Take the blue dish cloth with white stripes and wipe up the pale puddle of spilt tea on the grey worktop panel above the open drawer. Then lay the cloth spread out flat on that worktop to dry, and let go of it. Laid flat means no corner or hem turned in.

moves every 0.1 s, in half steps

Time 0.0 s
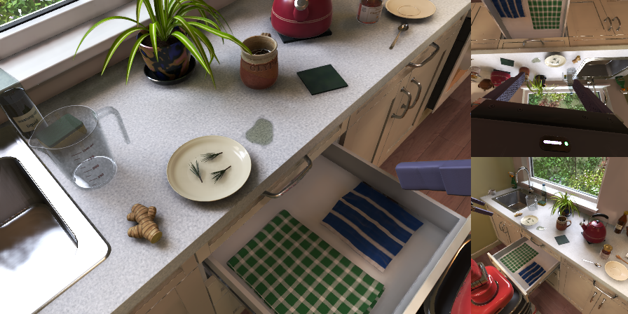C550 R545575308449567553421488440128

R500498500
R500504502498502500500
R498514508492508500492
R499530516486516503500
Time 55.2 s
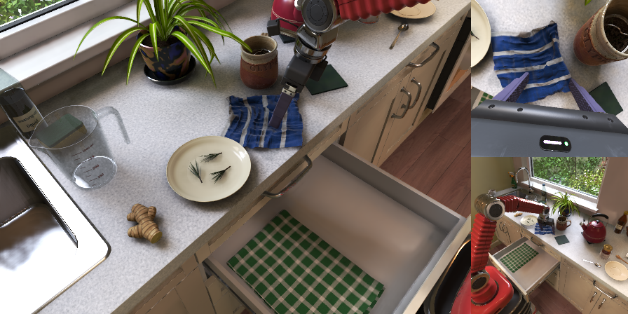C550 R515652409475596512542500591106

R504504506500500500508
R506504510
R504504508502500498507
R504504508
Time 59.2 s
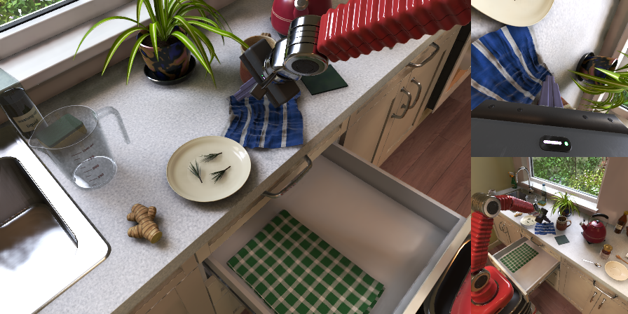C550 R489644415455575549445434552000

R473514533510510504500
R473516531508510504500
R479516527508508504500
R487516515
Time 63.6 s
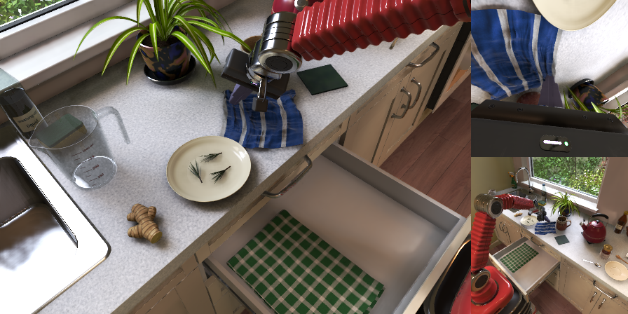C550 R487646413467580549410458509000

R525500515539494473500
R523500517539494473500
R519500519539494473500
R513500524537496471500
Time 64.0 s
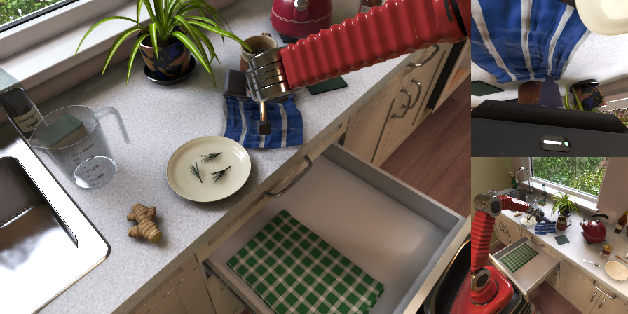C550 R491646417480569569403476495000

R501502530533498471500
R493504534527500473500
R491510528519500477500
R493512522511500484500
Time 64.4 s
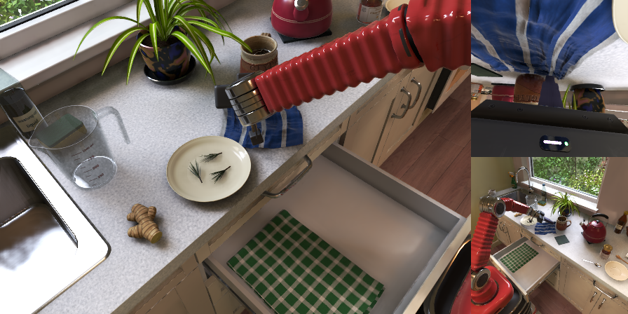C550 R490648424491559580400496492000

R497514514508500492500
R498514506504500496510
R500510500502500500509
R500502498500500500500
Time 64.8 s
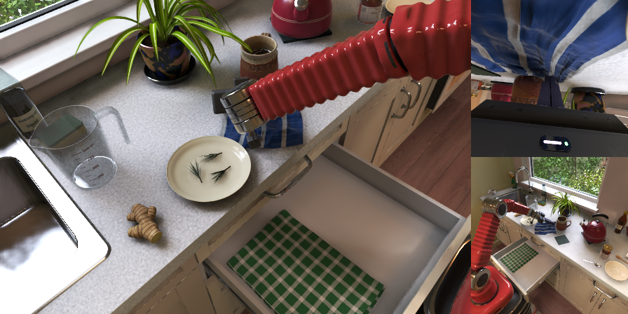C550 R489651425492557582400499491005

hold
R502502500498500500507
R500502500
R494502500500500500517
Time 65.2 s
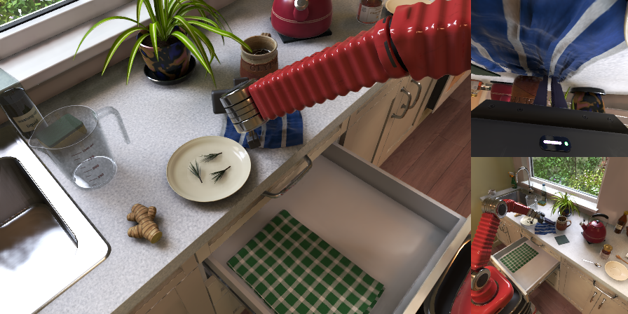C550 R489651425492557582400499491014

R490502498
R492502498498500500516
R492502498
R492502498498500500509
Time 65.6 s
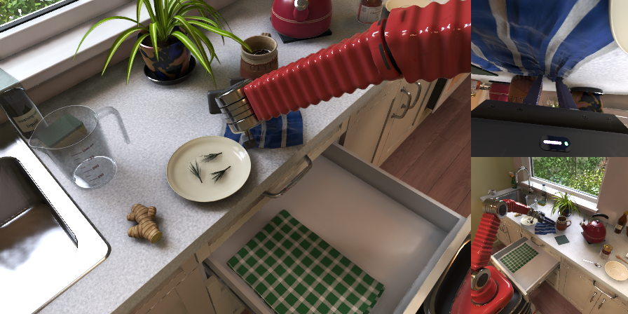C550 R487651425493557582400499491039

R490502498
R492502498500500502509
R490502496
R490502496498500500500
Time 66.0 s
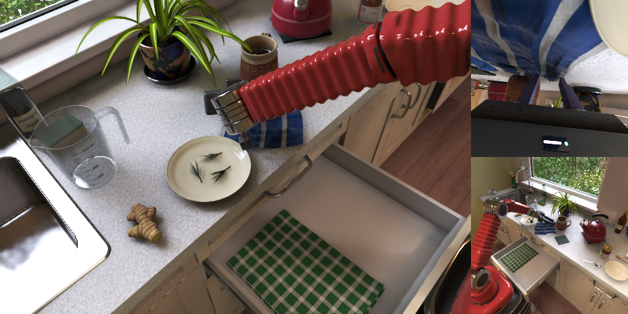C550 R485651425492556582400499491052

R488502496
R490502498
R494502498
hold
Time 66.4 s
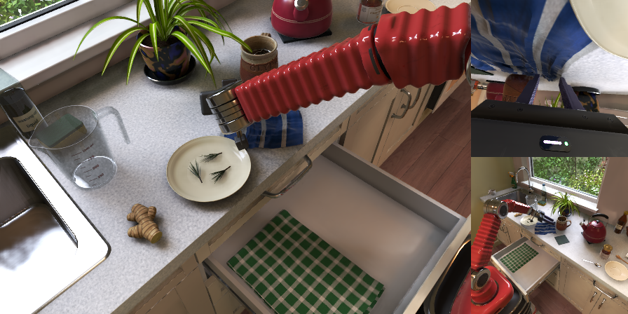C550 R483651424493557582400500492052

hold
R502492494
R508484488
R519480481
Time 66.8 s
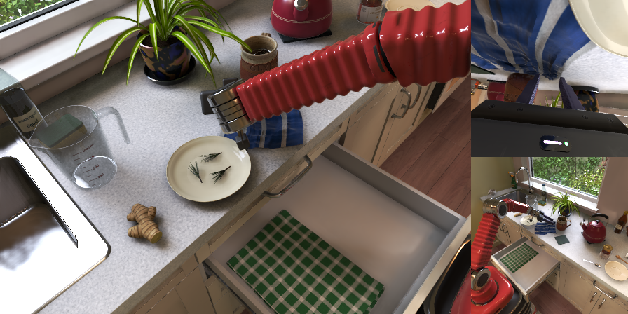C550 R484649423492557582400499491052

R533482475
R539482469496502500500
R541484464490502500500
R543484462484504499500
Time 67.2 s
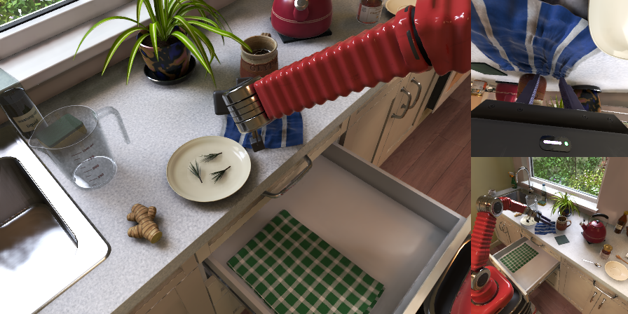C550 R493646416493561579400499492052

R547484460476506497495
R549488464466506495500
R551490470460506495471
R549494478454506498500
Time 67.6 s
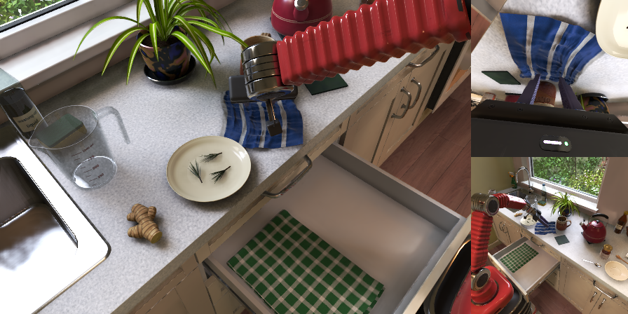C550 R503644409498579562400500497045

R545496484454506498460
R542498492456504500468
R536498497460502499469
R528498497470502499500
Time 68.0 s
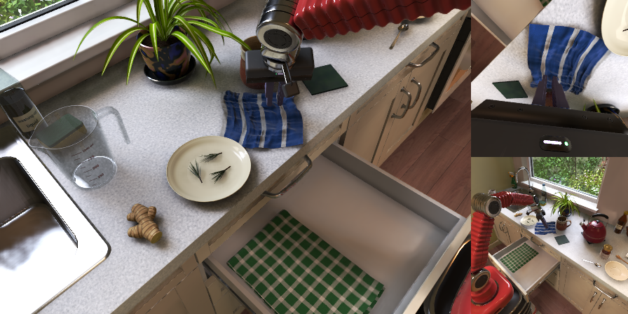C550 R511644407500594535400500499009

R516500497482502499500
R508498498490502500500
R504498500496500500500
hold
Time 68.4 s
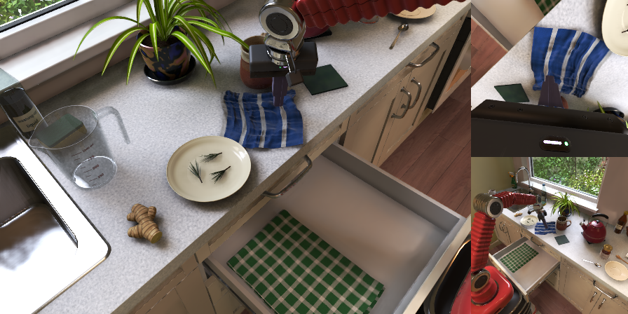C550 R513644407500596529400500500000

hold
R500502504496502500500
R502506508490502500500
R505512514480504499500
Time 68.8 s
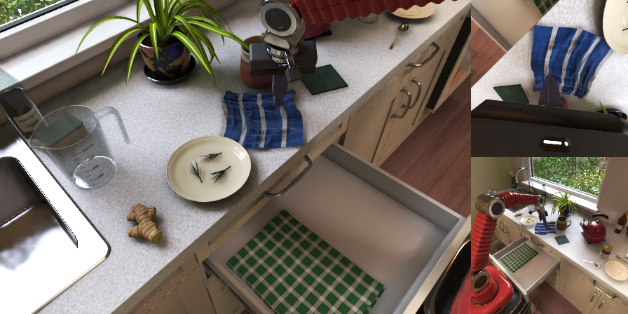C550 R513645408500597526400500501000

R505518518476506499500
R505520520476506499500
R503518516480504501500
R502518510486502501500
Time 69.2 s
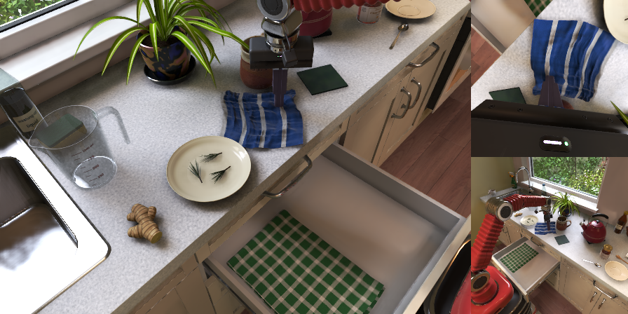C550 R513650412501600508400501505000

R502518506492502500500
R500514502
R500514500500500500510
R502508498500500500509
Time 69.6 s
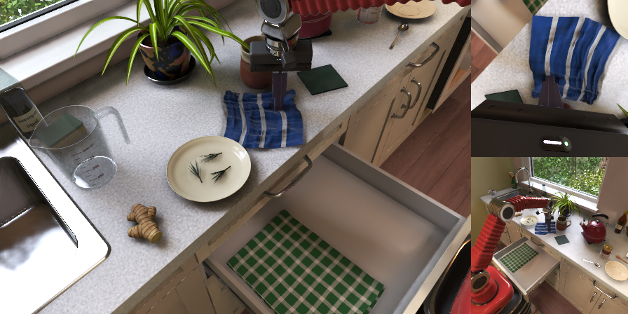C550 R513653412501600505400501506000

hold
hold
hold
hold
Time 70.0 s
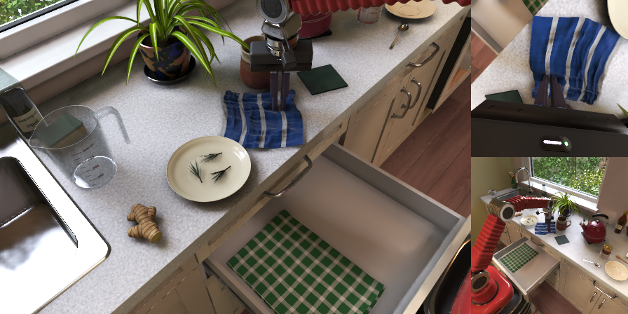C550 R514653412501600505400501506008

R502502500500500500509
R506502500
R510502500500500500518
R512502500
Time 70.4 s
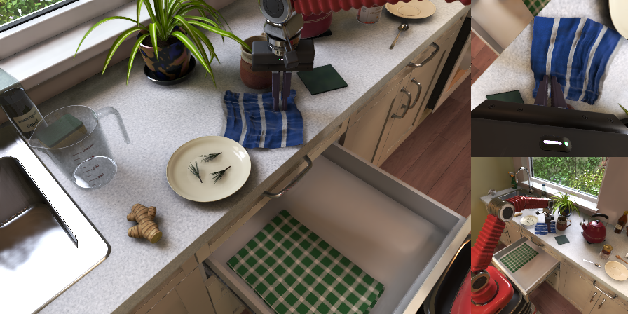C550 R514653412501600505400501506008

R512502500502500500528
R512502500
R514502499500500498520
R514502499
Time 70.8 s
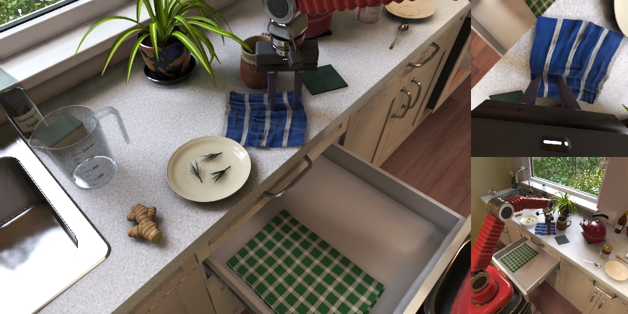C550 R517653412501600505400501506045

R514502499500500500511
R514502499
R514502497
R514502497
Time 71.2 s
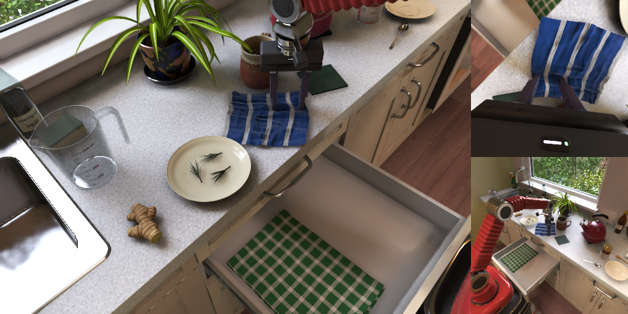C550 R519653412501600505400501506054

R514502499
hold
R504500500500500500503
R502494500500500500503
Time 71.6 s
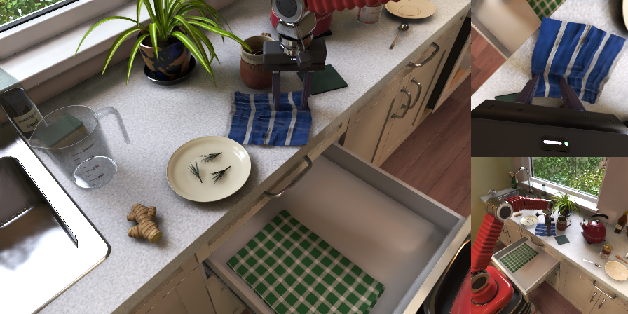C550 R520653412501600505400501506054

R502484500
R502468500
R502460498
R500466498
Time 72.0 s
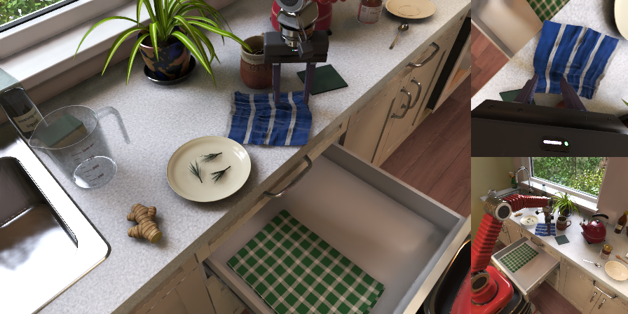C550 R521647412501600505400500506057

R500476500
R500486500
hold
hold
